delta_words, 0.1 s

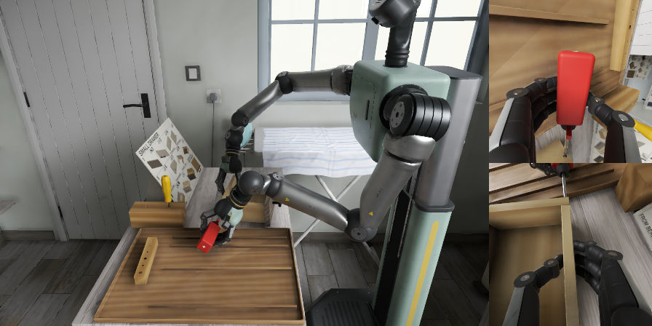R -78 667 1152, -11 77 -63, -98 4 21, 8, tips 0 -15 143, 23 11 146, 0 11 146, -23 11 146. L -122 668 890, -57 82 5, -81 -57 17, 35, tips 0 28 145, 23 -25 146, 0 -25 146, -23 -25 146. Base. Camera 725, -1 42 91, 100 2 0

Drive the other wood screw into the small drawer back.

R down 4 near 7 tipaway 0 close 8t500531482i500482492m500482492r500481491 L right 1 up 1 away 7 cw 1 close 15t500465485i500518495m500522492r500522492 B500500500
